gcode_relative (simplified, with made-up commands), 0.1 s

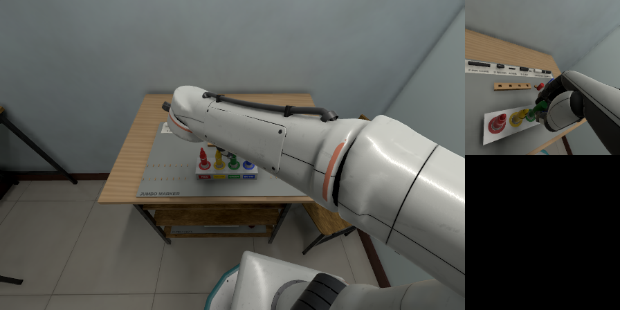R 413 281 948, 4 1 -100, 91 -42 3, 10, tips 22 53 175, 35 87 179, 8 80 175, -15 61 79, -32 59 72. Camera 13 176 1435, 61 16 -77, 26 -97 0

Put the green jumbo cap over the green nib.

G91 G1 X0.0 Y0.0 Z0.0 A0.0 B0.0 C0.0 S0.6
M100 (thumb) -1.1 3.1 -2.1
M100 (index) 0.0 0.9 1.0
M100 (middle) -0.1 -4.0 -2.0
